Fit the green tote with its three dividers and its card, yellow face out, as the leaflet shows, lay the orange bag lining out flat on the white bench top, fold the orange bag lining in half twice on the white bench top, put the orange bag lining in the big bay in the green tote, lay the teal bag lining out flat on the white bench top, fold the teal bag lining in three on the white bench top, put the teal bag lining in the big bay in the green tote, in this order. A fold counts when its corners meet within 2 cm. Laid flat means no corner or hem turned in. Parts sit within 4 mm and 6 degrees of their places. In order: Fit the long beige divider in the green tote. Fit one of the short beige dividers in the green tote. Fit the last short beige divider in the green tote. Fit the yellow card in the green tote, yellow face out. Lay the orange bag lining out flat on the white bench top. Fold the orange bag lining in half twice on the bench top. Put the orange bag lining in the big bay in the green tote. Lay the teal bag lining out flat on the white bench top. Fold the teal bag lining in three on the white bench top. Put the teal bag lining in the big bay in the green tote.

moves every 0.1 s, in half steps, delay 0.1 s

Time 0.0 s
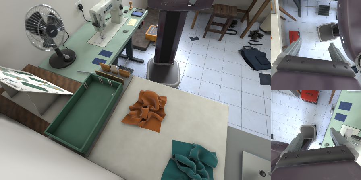C557 R483594477510595469401509495094e525495514 L574587449466593511549508587094e615494496

hold
B503501499
B511503495
R501500497 L501500497 B521506489
B532510483
B542513479
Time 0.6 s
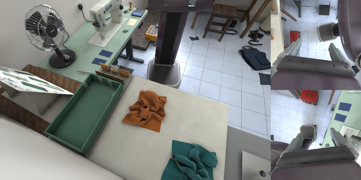C557 R482594472509595469400509498094e526495507 L573586442467594511552508585094e615494486

B550515475
B557516472
B562517469
R500498500 B565518467
B566518466
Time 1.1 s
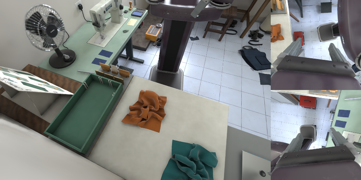C557 R482594450506595468401509508094e529495481 L569586410468593515560508579094e616494451

B566518467
B563518468
B558517471
B552515474
B545513478
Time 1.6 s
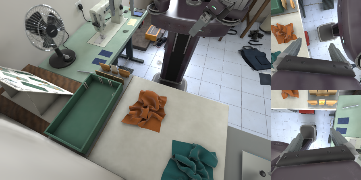C557 R479594427502595468402509519094e529495454 L560587378470593519569507572094e611494414

B536510482
B525508487
B514504493
hold
hold
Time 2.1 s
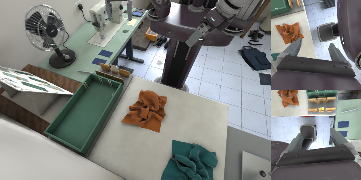C557 R477594419501595468403509523094e528495444 L556587366471593520572508569094e609494400

L501498504
hold
hold
hold
hold
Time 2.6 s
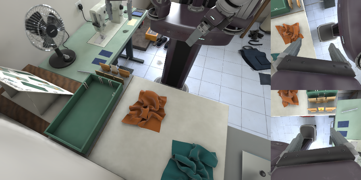C557 R477594419501595468403509523094e528495444 L556587367471593520572508569094e609494400

hold
R485506494503456513489
R470514486507412523479
R464520478508392528500
R461522475506390526489
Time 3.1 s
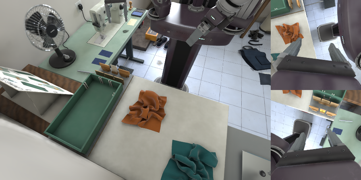C557 R472597417504596473404496473073e520495442 L556587367471593520572508569094e609494400

R464524473503388526500
R466524471502390524490
R467526470502390524500
R470528468502390521489
R472532464502388521500
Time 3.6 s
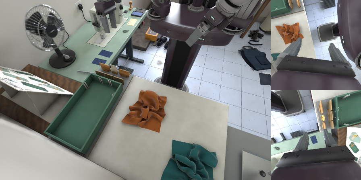C557 R462604410507598482475484405041e505499436 L556587367471593520572508569094e609494400

R472534461501388520489
R474534459501388517500
R478536458500388516491
R481538456500388516500
R483538455500388516500
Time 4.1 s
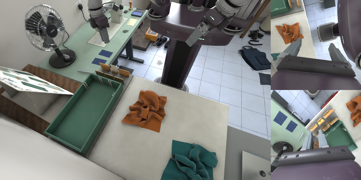C557 R455614399507599490571488430021e493506425 L556587367471593520572508569094e609494400

R487536453500388513500
R489534452499388511500
R492536450499388511500
R494542450501388510500
R499550449501388510500
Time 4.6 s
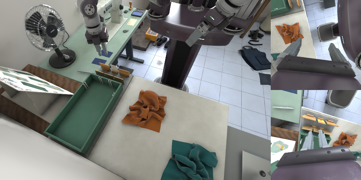C557 R452625386504600497597497525021e487515414 L556587367471593520572508569094e609494400

R502554449501388510500
R506556448501388507500
R508552451502394506500
R507534471501432504500
hold
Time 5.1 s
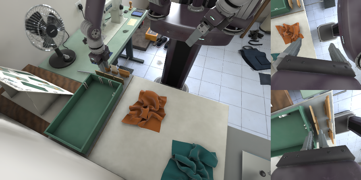C557 R452638374501600501540499592021e484526402 L556587367471593520572508569094e609494400

R503498500
hold
hold
hold
hold
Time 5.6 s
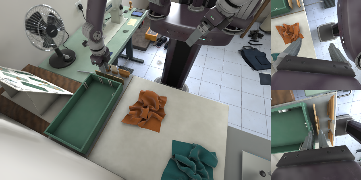C557 R452638373500600500539500592021e484526402 L556587367471593520572508569094e609494400

R501496502
R503496503
hold
hold
hold
R499528511
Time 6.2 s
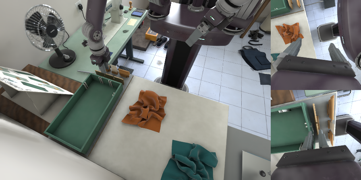C557 R452638374500600500539500592021e484525402 L556587367471593520572508569094e609494400

R495558519500502500500
R497566515
R501556507498502501500
R503532503
hold
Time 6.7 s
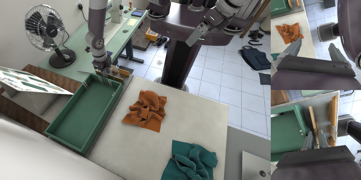C557 R452652376500600500540500592021e479534399 L556587367471593520572508569094e609494400

R503498503
R503498503500500500479
hold
hold
hold
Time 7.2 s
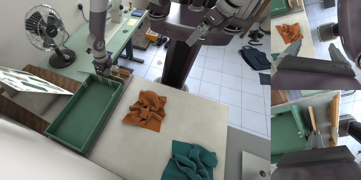C557 R452652376500600500540500592004e479534399 L556587367471593520572508569094e609494400

hold
hold
R501470502
R501440502
R502416499
R500414494
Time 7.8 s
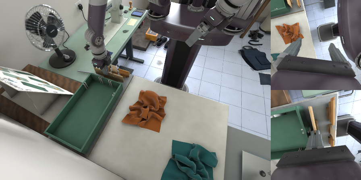C557 R452642376500600500540501592004e482527402 L556587367471593520572508569094e609494400

R488438471
R478470446
R469492426
R467500421
R466502419
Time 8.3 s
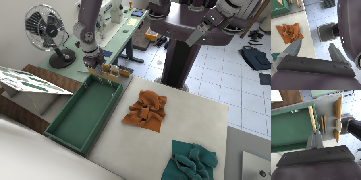C557 R445634362501600501540499592004e482530397 L556587367471593520572508569094e609494400

R469502426
R481500453
hold
hold
hold
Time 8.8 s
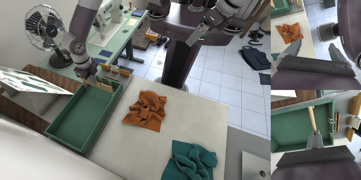C557 R441635352500600500540500592004e480537392 L556587367471593520572508569094e609494401

hold
R502498499496500493500
R502500499494500487500
R501510502497500490500
R500518503499500496500
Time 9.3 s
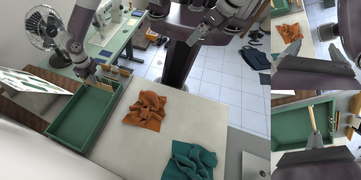C557 R441635351506600498540500592004e478539393 L556587367471593520572508569094e609494401

R497514505
R495508507
R498506504501500504500
R501510502505500509500
R501512502505500512500
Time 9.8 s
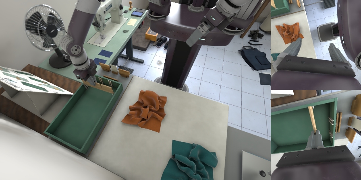C557 R440639352504600499540500592004e478541392 L557587367471593520572508569094e609494401

R501512502503500510500
R501508502
R500502503
hold
hold
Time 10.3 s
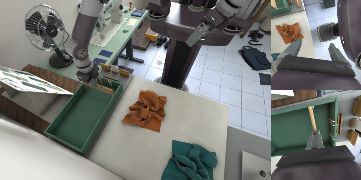C557 R440641352500600500540500592004e479541391 L556587367471593520572508569094e609494401

R500514503
R500530503
R500540503
R501538502
R503528503
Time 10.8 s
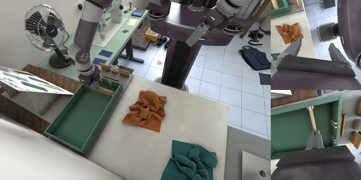C557 R440648352500600500540500592004e477546389 L556587367471593520572508569094e609494401

R503518503
R501508504
hold
hold
hold
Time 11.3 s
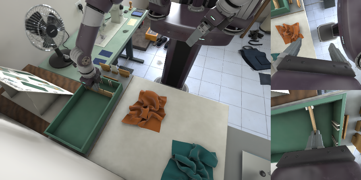C557 R440650352500600500540500592004e477547389 L556587367471593520572508569094e609494401

R503500503503500500517
R503492503
R503466503
R505438506
R524440519
R545462535
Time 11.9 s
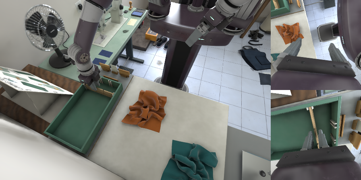C557 R441643352499600501540500592021e480540391 L556587367471593520572508569094e609494401

R561482548
R570492559499500498500
R576496562
R577498563
R578498562e530458517 Le501500502
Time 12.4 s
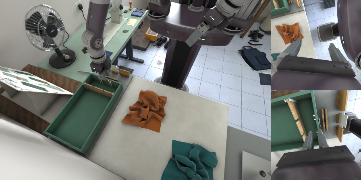C557 R458639366499600500540501592021e488526398 L556587367471593520572507569094e609494400

R578498562
R577498563
R571498560
R546498539
hold
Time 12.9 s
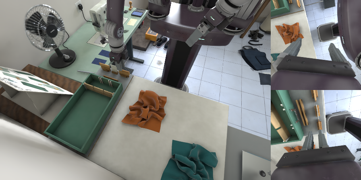C557 R477639381499600500540500592021e495518403 L556587367471593520572507569094e609494400

R504500502
hold
R501500502500502500500
R501498502
R501514502
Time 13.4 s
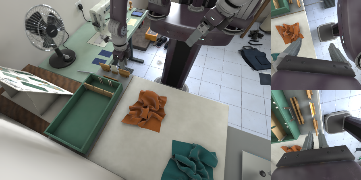C557 R477639382500600500541500591021e495518403 L556587367471593520572508569094e609494400

R500542500
R500558500
R500556500
R501540502
R503518500
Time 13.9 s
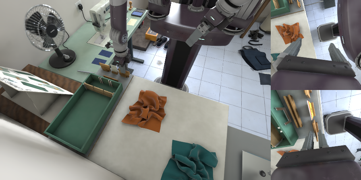C557 R477651382500600501541500591021e490528396 L556587367471593520572508569094e609494401

R503502500
hold
R501498502500500500479
hold
R501498502
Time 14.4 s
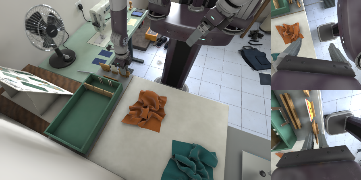C557 R477652382500600500541500591004e490528396 L556587367471593520572508569094e609494400

hold
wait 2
R501468502
R500436500
R499414498
R496412495500506500500
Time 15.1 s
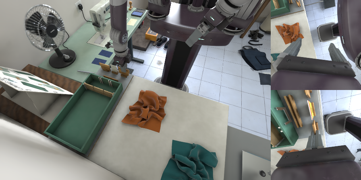C557 R477644381500600500541500591004e494520401 L556587367471593520572508569094e609494401

R486438483502530499500
R474472469502554499500
R467494460500568500500
R464500457498572501500
R465500456497572500500
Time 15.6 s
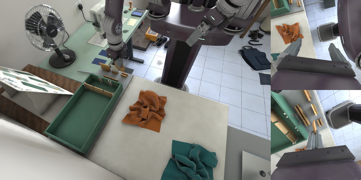C557 R471634374500600501573500568004e494518402 L556587367471593520572508569094e609494400

R465500456497570500500
R464500457500570500500
R464500457500572500500
R464500457498572501500
R464500457498570501500
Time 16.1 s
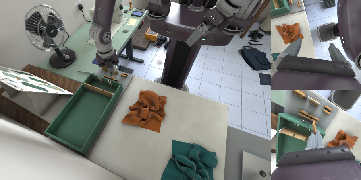C557 R461634363501600501600499509004e490525396 L556587367471593520572508569094e609494401

R464500457498570501500
R468500459498566501500
R481500474498542501500
R494498492498516501500
R501498502
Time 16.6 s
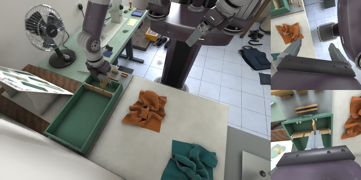C557 R453635353500600500592500460004e486530392 L556587367471593520572508569094e609494401

hold
hold
hold
R505502503
R507506505
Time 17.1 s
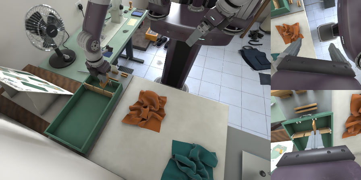C557 R453635353500600500591500459004e487530392 L556587367471593520572508569094e609494401

R504514505
R503524503
R501530502
R501530502
R503530503
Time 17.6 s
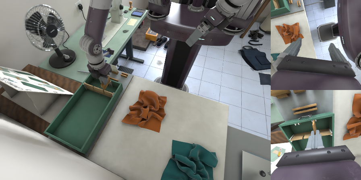C557 R454641354500600500591500460004e485534391 L556587367471593520572508569094e609494401

R503526503
R503516503
hold
hold
hold
